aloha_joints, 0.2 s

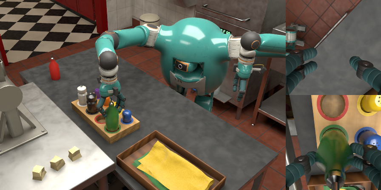R joints 127 51 -79 52 -81 100 60, 661 -212 130, 1 0 -100, -87 50 -1, 48, tips 0 -32 145, 12 32 146, -12 33 146. L joints 134 90 -76 112 -64 102 65, 437 268 185, 1 0 -100, 98 17 1, 49, tips 0 34 145, 12 -33 146, -12 -33 146. Torso joints 360. Base. Camera 1552 228 902, -78 -26 -57, -33 95 0
[2.345, 1.566, -1.333, 1.963, -1.113, 1.783, 1.143, 0.39, 0.000, 0.034, 0.145, 0.012, -0.033, 0.146, -0.012, -0.033, 0.146, 2.217, 0.897, -1.376, 0.915, -1.406, 1.745, 1.044, 0.38, 0.000, -0.032, 0.145, 0.012, 0.032, 0.146, -0.012, 0.033, 0.146, 0.360, 0.000, 0.000, 0.000]

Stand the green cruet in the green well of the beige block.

[2.345, 1.566, -1.333, 1.964, -1.113, 1.783, 1.143, 0.39, 0.000, 0.033, 0.145, 0.012, -0.032, 0.146, -0.012, -0.033, 0.146, 2.213, 0.899, -1.376, 0.919, -1.407, 1.741, 1.046, 0.26, 0.000, -0.011, 0.139, 0.012, 0.015, 0.142, -0.012, 0.015, 0.142, 0.360, 0.000, 0.000, 0.000]
